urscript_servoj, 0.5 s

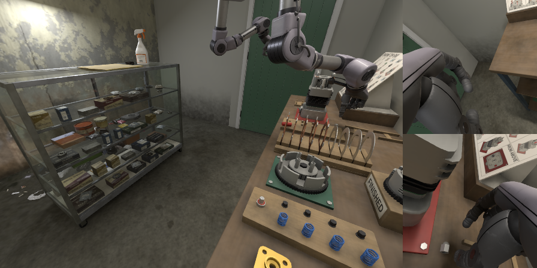R joints -5 9 90 25 -50 -27, 437 -285 874, 2 1 -100, 94 35 2, 20, tips 15 22 125, 23 71 126, 5 43 75, -11 41 66, -27 38 60. L joints -5 14 126 10 -83 8, 430 315 1087, 0 0 -100, -100 0 0, 13, tips 15 -27 109, 23 -66 110, 5 -43 74, -11 -40 66, -27 -37 59. Torso joints 662. Base. Camera -423 -792 1143, 27 85 -46, 95 -30 1
servoj([-0.0948, 0.1500, 1.5751, 0.4434, -0.8702, -0.4748]) # right
rq_move(203) # right
set_thumb([0.015, 0.022, 0.125]) # right
set_index([0.023, 0.071, 0.126]) # right
set_middle([0.005, 0.043, 0.075]) # right
set_ring([-0.011, 0.041, 0.066]) # right
set_little([-0.027, 0.038, 0.060]) # right
servoj([-0.0944, 0.2440, 2.2007, 0.1796, -1.4500, 0.1473]) # left
rq_move(221) # left
set_thumb([0.015, -0.027, 0.109]) # left
set_index([0.023, -0.066, 0.110]) # left
set_middle([0.005, -0.043, 0.074]) # left
set_ring([-0.011, -0.040, 0.066]) # left
set_little([-0.027, -0.037, 0.059]) # left
set_torso([0.662])
set_base([0.000, 0.000, 0.0000])

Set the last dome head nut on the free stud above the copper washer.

servoj([-0.0565, 0.1426, 1.4432, 0.5222, -0.8035, -0.6126]) # right
rq_move(255) # right
set_thumb([0.016, 0.036, 0.121]) # right
set_index([0.021, 0.056, 0.122]) # right
set_middle([0.005, 0.043, 0.072]) # right
set_ring([-0.011, 0.040, 0.065]) # right
set_little([-0.027, 0.037, 0.058]) # right
servoj([-0.0945, 0.2447, 2.2007, 0.1809, -1.4500, 0.1479]) # left
rq_move(220) # left
set_thumb([0.015, -0.027, 0.108]) # left
set_ring([-0.012, -0.040, 0.065]) # left
set_little([-0.027, -0.038, 0.059]) # left
set_base([0.000, 0.000, -0.0002])
